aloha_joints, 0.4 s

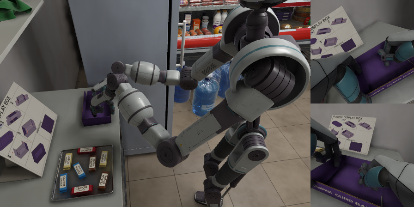R joints 37 17 -11 77 55 -65 -11, 780 -150 16, -6 46 -89, 93 35 12, 0, tips 51 100 105, 30 69 153, 8 43 95. L joints 43 6 -40 91 -1 -93 57, 721 -39 54, -4 -7 -100, -95 -32 6, 54, tips 21 -7 153, 21 -108 155, 9 -54 93. Torso joints 556. Base. Camera 276 881 948, 12 -75 -65, -99 -15 -1
[0.756, 0.104, -0.695, 1.595, -0.018, -1.625, 0.994, 0.45, 0.021, -0.007, 0.153, 0.021, -0.108, 0.155, 0.009, -0.054, 0.093, 0.651, 0.299, -0.190, 1.349, 0.965, -1.131, -0.193, 0.00, 0.051, 0.100, 0.105, 0.030, 0.069, 0.153, 0.008, 0.043, 0.095, 0.556, 0.000, 0.000, 0.000]

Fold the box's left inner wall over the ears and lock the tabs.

[0.873, 0.129, -0.727, 1.507, 0.204, -1.710, 1.060, 0.45, 0.021, -0.007, 0.153, 0.021, -0.108, 0.155, 0.009, -0.054, 0.093, 0.666, 0.299, -0.202, 1.318, 0.971, -1.140, -0.224, 0.00, 0.048, 0.100, 0.104, 0.028, 0.069, 0.155, 0.008, 0.043, 0.095, 0.555, 0.000, 0.000, 0.000]
